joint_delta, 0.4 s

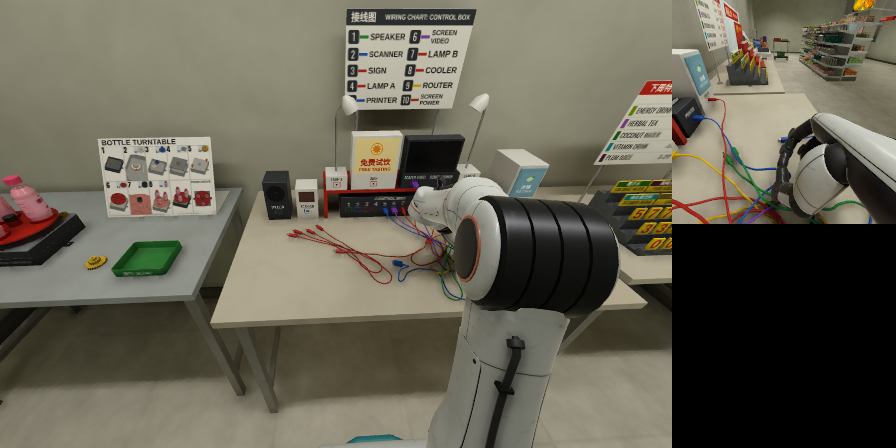R joints 12 16 106 -74 63 131, 635 -290 62, 47 -22 -86, -43 -90 0, 0, tips 27 57 156, 31 73 157, 9 64 89, -14 61 79, -31 59 72. Torso joints 341. Base. Head -3 37. Camera 28 151 622, 80 -4 -60, -5 -100 0

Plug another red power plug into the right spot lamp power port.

R503509484500540502501t499512493i498489493m500500500r500500500l501500500 B500500500
